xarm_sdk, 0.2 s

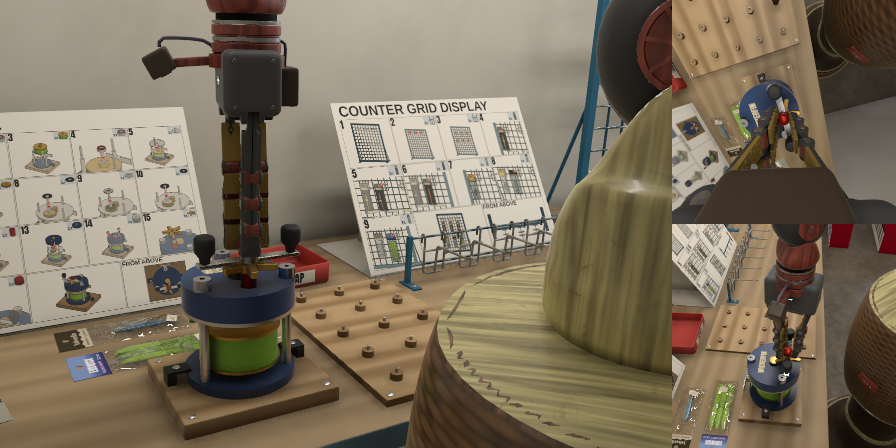R 405 -96 187, 0 0 -100, -60 80 0, 17. Camera 84 472 385, 36 -89 -28, -93 -38 2
arm.set_servo_cartesian([405.1, -96.3, 187.2, -179.9, 0.2, -143.1])
arm.set_gripper_position(108)

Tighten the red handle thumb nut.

arm.set_servo_cartesian([405.3, -96.6, 187.9, -179.9, 0.2, -156.6])
arm.set_gripper_position(67)
